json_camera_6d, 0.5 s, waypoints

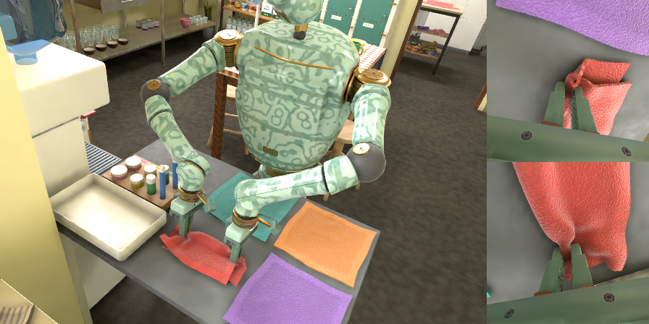R -174 203 1061, -18 88 44, -48 31 -82, 11. L -21 266 1003, -19 88 44, -47 31 -83, 10. Base. Camera 816, 11 -81 -58
{"right": {"position": [-0.174, 0.203, 1.061], "rotation": [0.860, 0.360, -0.361, -0.476, 0.314, -0.821], "gripper": 0.011}, "left": {"position": [-0.021, 0.266, 1.003], "rotation": [0.863, 0.365, -0.349, -0.467, 0.313, -0.827], "gripper": 0.010}, "base": [0.000, 0.000, 0.000]}

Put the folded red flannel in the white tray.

{"right": {"position": [-0.181, 0.125, 0.962], "rotation": [0.861, 0.366, -0.353, -0.486, 0.387, -0.784], "gripper": 0.006}, "left": {"position": [-0.031, 0.190, 0.900], "rotation": [0.862, 0.364, -0.352, -0.484, 0.386, -0.785], "gripper": 0.006}, "base": [0.000, 0.000, 0.000]}
